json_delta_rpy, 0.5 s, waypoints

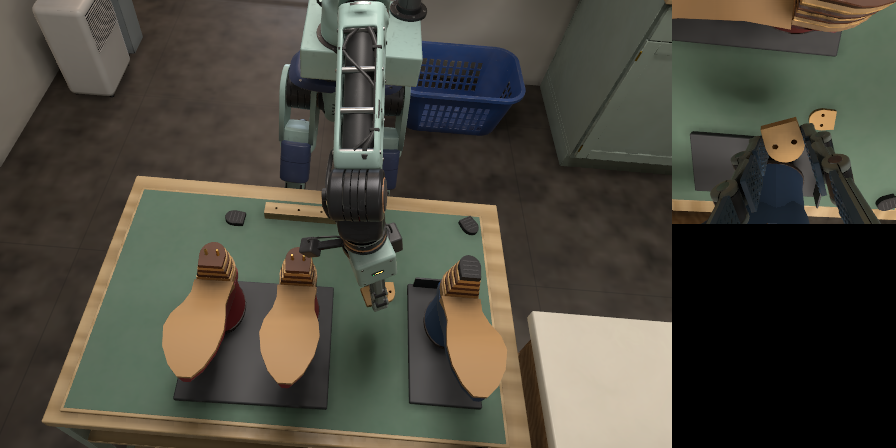R 634 79 163, -7 18 -98, -93 -37 -1, 37. Base. Camera 1050 5 932, -58 0 -82, -7 100 5

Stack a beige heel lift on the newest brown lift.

{"arm": {"position": {"x": 18.0, "y": -78.7, "z": 103.6}, "rotation": {"roll": -0.1, "pitch": 0.3, "yaw": 46.8}, "grip": 0.19}, "base": {"forward": 0.0, "left": -0.1, "turn_left": 0.0}}
